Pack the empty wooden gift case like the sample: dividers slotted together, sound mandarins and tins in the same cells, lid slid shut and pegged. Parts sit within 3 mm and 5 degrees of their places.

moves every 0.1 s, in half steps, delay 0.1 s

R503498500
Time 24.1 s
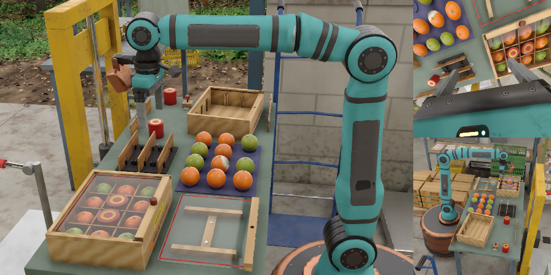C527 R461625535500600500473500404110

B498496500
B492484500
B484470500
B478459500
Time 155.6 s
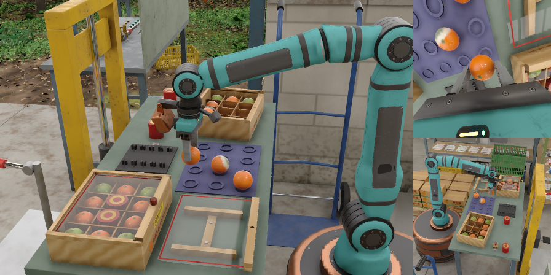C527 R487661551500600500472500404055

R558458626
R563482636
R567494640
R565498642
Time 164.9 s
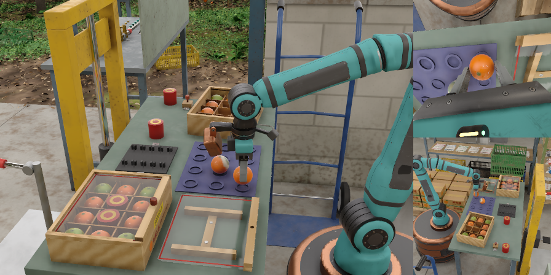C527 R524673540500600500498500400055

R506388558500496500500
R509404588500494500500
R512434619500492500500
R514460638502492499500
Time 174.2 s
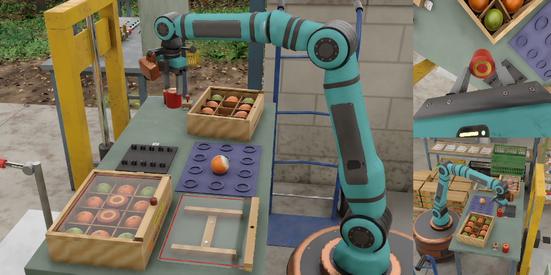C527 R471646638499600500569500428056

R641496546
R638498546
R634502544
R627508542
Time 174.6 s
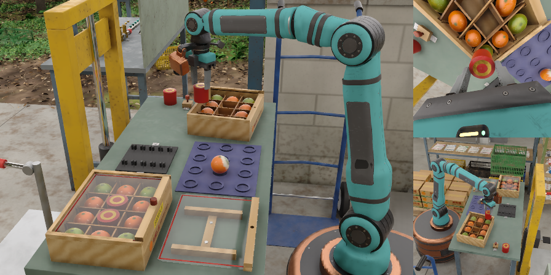C527 R496645646499600500569500428056

R604528534
R577548525
R542564513
R518566504
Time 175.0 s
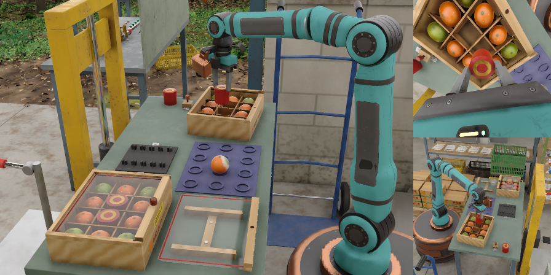C527 R514651652500600500569500428056

R504560499
R502554499
R503556498
R502560499
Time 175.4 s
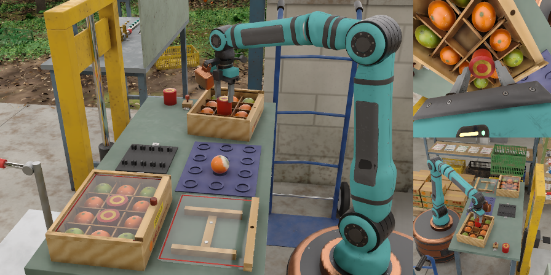C527 R515662653500600500569500428056

R500554497
R500540497
R500520497
hold
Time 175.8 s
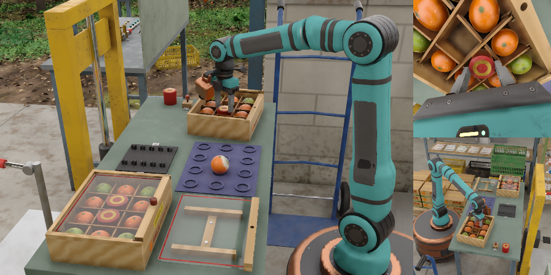C527 R515672653500600500569500428056

R502498499
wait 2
R500498497500500500510
R500498497500500500506
hold
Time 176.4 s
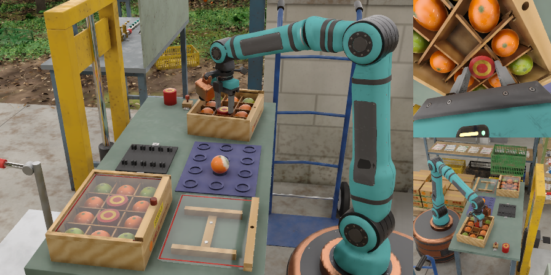C527 R515673653500600500569500428063

hold
R502482499
R502454499
R485434514
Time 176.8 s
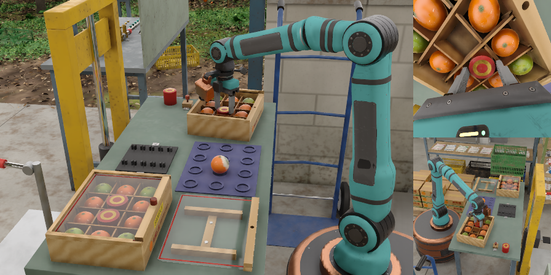C527 R515672653500600500569500428062

R459428541500496500500
R427442573500490500500
R406462594500486500500
R396482604500486500500
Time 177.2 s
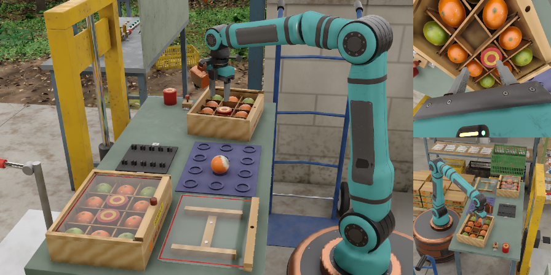C527 R509661659500600500571500430062

R391492608500486500500
R388498610500484500500
R388498610501484502500
R390500609501484502508
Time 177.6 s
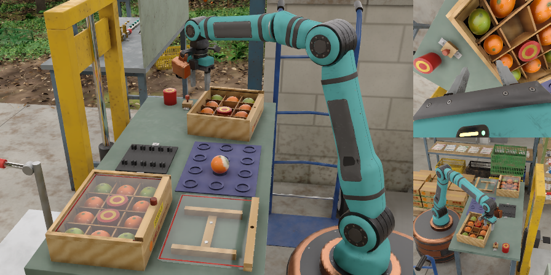C527 R489659678500600499577500436062

R391502608503486500500
R398514600503486500500
R406528591500488500500
R426542571500490500500
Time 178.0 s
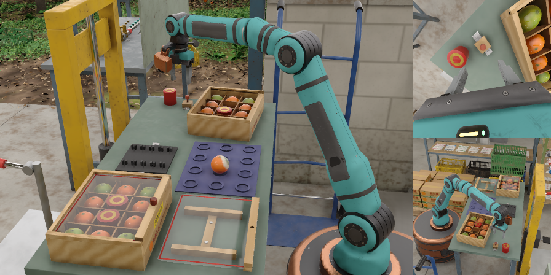C527 R470660698500600500583500444070

R451554548
R475548524501496502500
R490528507
hold
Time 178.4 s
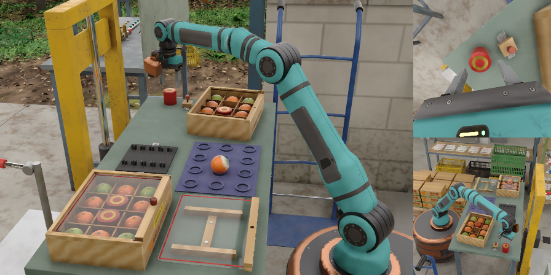C527 R459669708500600499585499448070

hold
hold
hold
R502496499
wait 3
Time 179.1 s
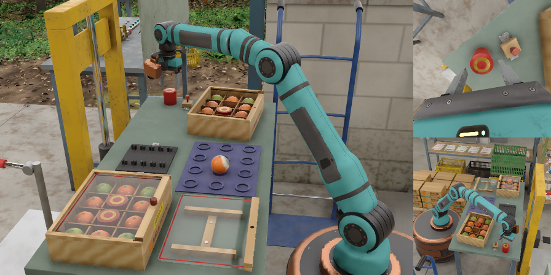C527 R459670709500600500585500448070

R500514497
R499528498
R500528500
hold
R503500498
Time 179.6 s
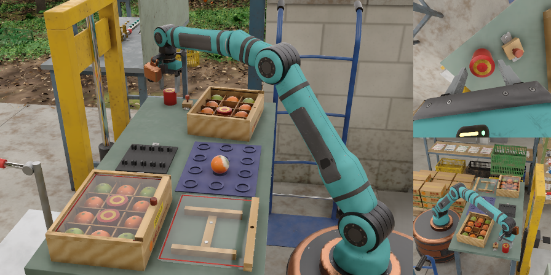C527 R459674709500600500585500448070

hold
R500496497502500499480
hold
R500496497500500500500
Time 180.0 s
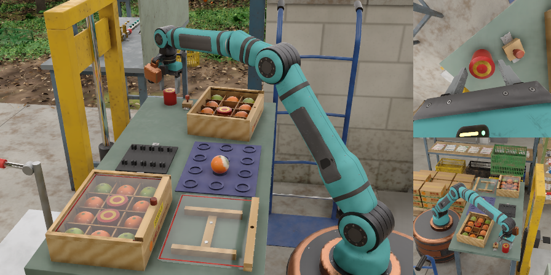C527 R459674709500600500585500448065

hold
hold
R502496499500500500493
R502496499500500500504
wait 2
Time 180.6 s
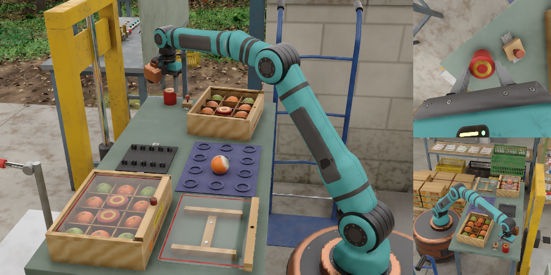C527 R459674709500600500585500448055

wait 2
R500470497
R502440496
R511404492
R524386485500498500500
